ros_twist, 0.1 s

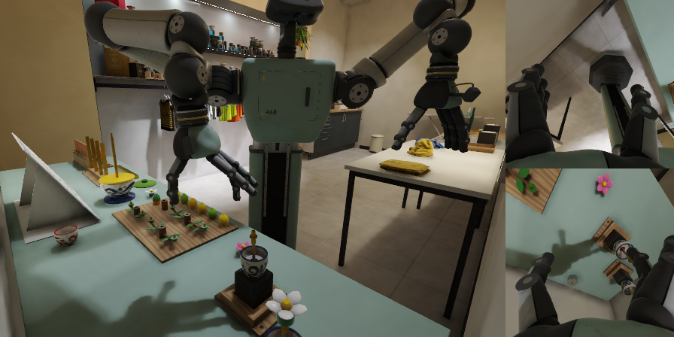R 494 -232 211, -1 11 -99, 12 99 11, 115, tips 0 -67 145, 23 103 129, 0 65 147, -23 102 129. L 401 296 305, 0 0 -100, 0 -100 0, 126, tips 0 76 145, 23 -74 147, 0 -74 147, -23 -74 147. Base. Camera 999 -162 412, -96 5 -27, 5 100 2

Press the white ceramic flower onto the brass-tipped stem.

right_twist: {linear: {x: 0.000, y: 0.000, z: 0.000}, angular: {x: 0.00, y: 0.00, z: 0.00}}
right_gripper: {position: 0.116}
right_thumb: {thumb_x: 0.000, thumb_y: 0.000, thumb_z: 0.000}
right_index: {index_x: 0.000, index_y: 0.000, index_z: 0.000}
right_middle: {middle_x: 0.000, middle_y: 0.000, middle_z: 0.000}
right_ring: {ring_x: 0.000, ring_y: 0.000, ring_z: 0.000}
left_twist: {linear: {x: 0.000, y: 0.000, z: 0.000}, angular: {x: 0.00, y: 0.00, z: 0.00}}
left_gripper: {position: 0.126}
left_thumb: {thumb_x: 0.000, thumb_y: 0.000, thumb_z: 0.000}
left_index: {index_x: 0.000, index_y: 0.000, index_z: 0.000}
left_middle: {middle_x: 0.000, middle_y: 0.000, middle_z: 0.000}
left_ring: {ring_x: 0.000, ring_y: 0.000, ring_z: 0.000}
cmd_vel: {linear: {x: -0.085, y: 0.024}, angular: {z: -0.59}}
